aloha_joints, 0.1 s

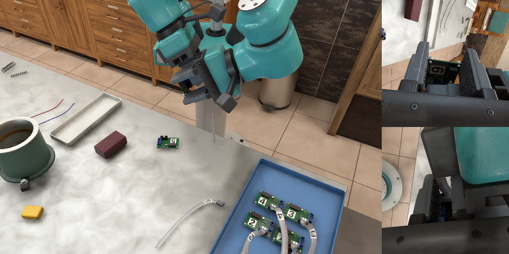R joints -23 39 86 13 43 -78, 664 25 1055, 14 55 -83, 99 -2 15, 16. L joints -11 46 73 48 58 160, 709 0 1050, 6 -87 -49, -13 -49 86, 39. Camera 1184 95 1395, -72 -13 -68, -16 99 -1
[-0.199, 0.797, 1.278, 0.834, 1.014, 2.789, 0.41, -0.409, 0.683, 1.499, 0.233, 0.753, -1.368, 0.17]

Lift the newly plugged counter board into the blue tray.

[-0.199, 0.797, 1.278, 0.834, 1.016, 2.789, 0.28, -0.405, 0.683, 1.503, 0.234, 0.749, -1.374, 0.08]
